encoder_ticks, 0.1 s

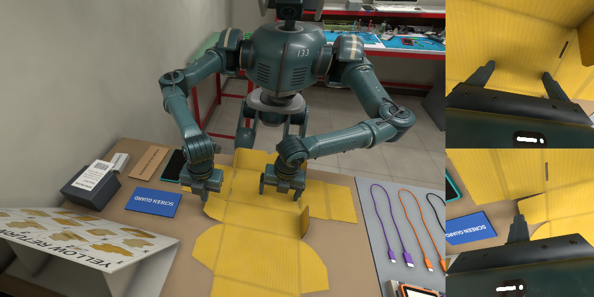R joints 87 23 -89 62 -93 90 -143, 588 -164 55, 0 -1 -100, -3 100 -1, 0. L joints 82 19 -89 81 -95 89 -117, 494 57 15, -5 0 -100, -2 100 0, 99. Torso joints 304. Base. Camera 901 -9 606, -68 -20 -71, -26 97 -2
3043,2315,1040,2755,992,3068,422,0,2983,2265,1035,2967,971,3056,715,99,304,0,0,2048

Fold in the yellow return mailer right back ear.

3009,2326,1031,2747,978,3032,404,0,2973,2260,1028,2954,968,3049,704,100,303,0,0,2048
